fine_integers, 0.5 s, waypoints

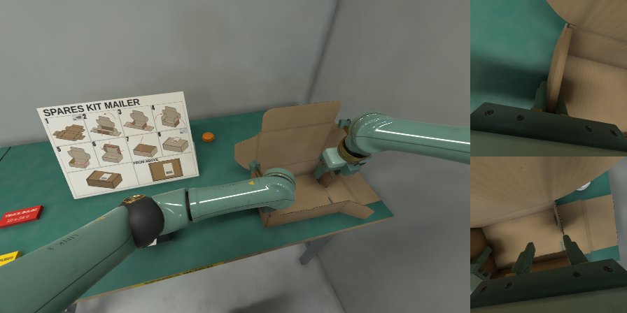R 514 -285 911, 23 4 -97, 20 -98 0, 56. L 469 -75 822, 39 9 -92, 22 -97 -1, 9. Base. Head 0 47. Camera 142 1 1381, 68 0 -73, 0 -100 0
51351,-28461,91113,-30835,-3044,-3698,5646,46852,-7503,82160,-30078,-3379,-6216,915,0,0,0,9,8192

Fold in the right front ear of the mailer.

47865,-31442,91408,-30863,-3157,-2468,1646,46939,-7457,81461,-29885,-3426,-6593,26,-2,0,1,8,8208
